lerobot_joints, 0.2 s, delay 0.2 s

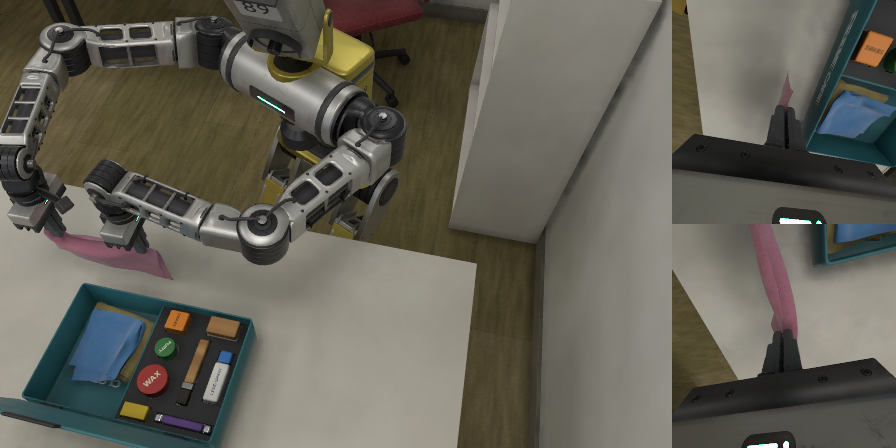R joints 101 41 -103 79 -81 86 -79, 527 -243 148, 0 0 -100, 90 44 0, 2. L joints 88 -2 -83 72 86 -96 10, 446 -76 149, -1 0 -100, 90 44 -1, 2. Torso joints 330. Base. Camera 688 625 1132, -44 -36 -82, -62 78 0
{"right_j1.pos": 100.8, "right_j2.pos": 40.5, "right_j3.pos": -102.9, "right_j4.pos": 78.8, "right_j5.pos": -80.7, "right_j6.pos": 85.9, "right_j7.pos": -79.4, "right_grip.pos": 2, "left_j1.pos": 88.0, "left_j2.pos": -1.7, "left_j3.pos": -82.7, "left_j4.pos": 72.2, "left_j5.pos": 86.2, "left_j6.pos": -96.4, "left_j7.pos": 9.9, "left_grip.pos": 2, "t1.pos": 330.4, "forward.pos": 0.0, "left.pos": 0.0, "turn_left.pos": 0.0}

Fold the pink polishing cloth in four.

{"right_j1.pos": 99.7, "right_j2.pos": 35.1, "right_j3.pos": -102.2, "right_j4.pos": 73.5, "right_j5.pos": -80.4, "right_j6.pos": 85.9, "right_j7.pos": -79.1, "right_grip.pos": 0, "left_j1.pos": 87.8, "left_j2.pos": 1.9, "left_j3.pos": -82.3, "left_j4.pos": 72.7, "left_j5.pos": 86.0, "left_j6.pos": -96.8, "left_j7.pos": 6.8, "left_grip.pos": 2, "t1.pos": 330.6, "forward.pos": 0.0, "left.pos": 0.1, "turn_left.pos": 0.0}
